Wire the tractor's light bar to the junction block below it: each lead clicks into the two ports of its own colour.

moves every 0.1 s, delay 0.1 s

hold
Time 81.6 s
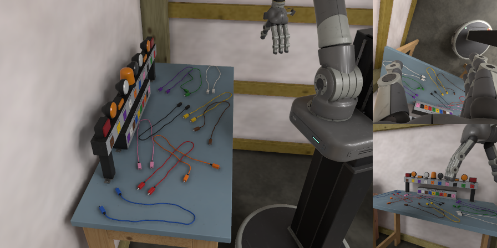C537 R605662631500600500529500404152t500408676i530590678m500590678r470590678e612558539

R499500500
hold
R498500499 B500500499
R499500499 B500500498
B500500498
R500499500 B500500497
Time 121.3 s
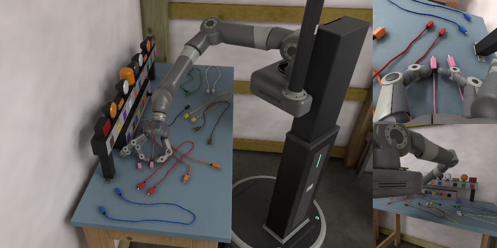C537 R462733489486564424401484505010t500482658i530624657m500515660r470622659e529639605

Rt500503500m500495500
Rt500504500m500494500
Rt500502498i500498502m500495497r500501499
Ri500495505m500495496r500499501
Rt500505497i500493506m500491495r500497502
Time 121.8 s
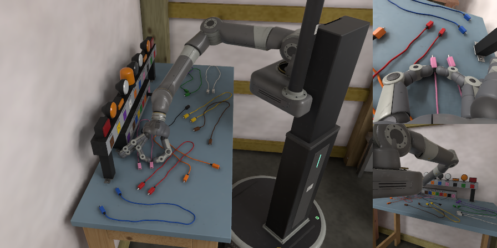C537 R462732489486564424401484505006t500483658i530623658m500512661r470621660e529639605

R500498500i500492506r500497503
R501494500500501500500t500506497i500495504m500490495r500496503
R501488500500503500500t500507497i500494504r500494505
R500482500500506500500t500507496i500492505m500489494
R500481500500507500500
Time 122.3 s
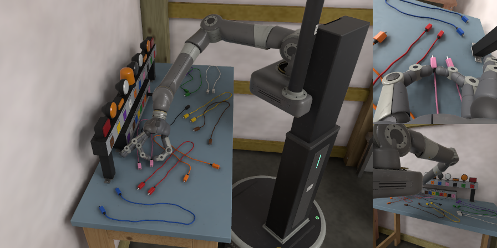C537 R462727489482564425402484510006t500483659i530613666m500512661r470615665e529633606

R501485500500506500500t500508495i500492505m500487493r500498501
R500490500500504500500t500509495i500494504r500499501
R500496500499502500500i500494504m500486492r500499501
R500499500i500495503m500485491r500501499
Rt500510494i500495503r500500499
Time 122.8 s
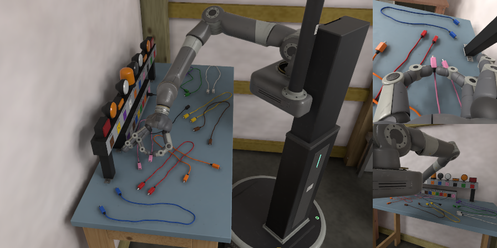C537 R462723489477563426403485517006t500483659i530603672m500512661r470611668e530627606

Ri500495502m500484490r500499501
Rt500511494i500503498m500483490
Ri500509495r500509494
Rr500506496
Ri500509494r500504497
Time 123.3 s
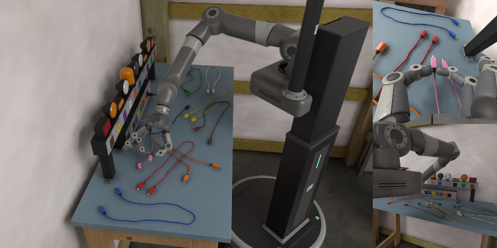C537 R462723489477563426403484517005t500483659i530607670m500512661r470616665e530627606

Ri500509494r500503497
Ri500509494r500503497
Ri500509494r500503497
Ri500508493r500504497
hold
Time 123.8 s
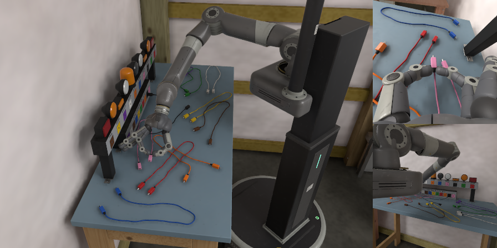C537 R462723489477563426403484517005t500483659i530620661m500512661r470613666e530627606

hold
R506498505501502500500
R513496512500505500500
R523493522500510499500
R530491530499513499500
